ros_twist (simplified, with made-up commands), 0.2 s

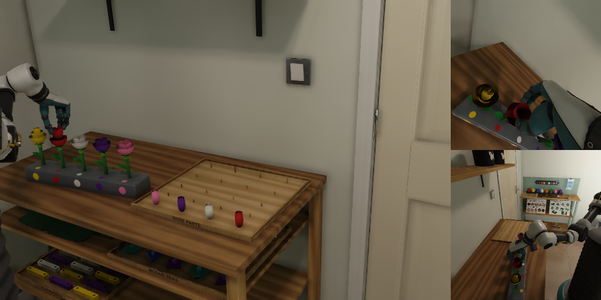R 697 -131 197, 0 -1 -100, 88 -47 0, 33, tips 16 21 124, 24 69 126, 6 69 125, -10 41 60, -22 40 54. Base. Camera -880 -610 693, 93 -5 -37, -7 -100 -5

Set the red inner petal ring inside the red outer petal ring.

twist: {linear: {x: 0.000, y: 0.001, z: -0.026}, angular: {x: 0.00, y: 0.00, z: 0.00}}
gripper: {position: 0.018}
thumb: {thumb_x: 0.000, thumb_y: 0.000, thumb_z: 0.000}
index: {index_x: 0.000, index_y: 0.000, index_z: 0.000}
middle: {middle_x: 0.000, middle_y: 0.000, middle_z: 0.000}
ring: {ring_x: 0.000, ring_y: 0.000, ring_z: 0.000}
little: {little_x: 0.000, little_y: 0.000, little_z: 0.000}
cmd_vel: {linear: {x: 0.000, y: 0.000}, angular: {z: 0.00}}
